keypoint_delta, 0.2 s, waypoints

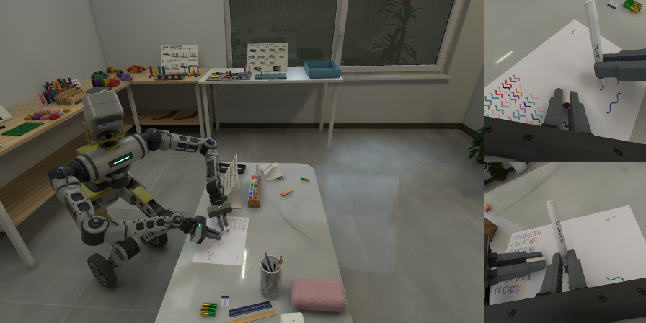R -138 877 910, 81 58 14, 5 18 -98, 10. L -114 903 975, 26 67 -69, -94 0 -35, 10. Base. Camera 919, -2 49 87, 100 4 0

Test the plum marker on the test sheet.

R504501492501504489500500509 L500505500508502505489502499 B500500500
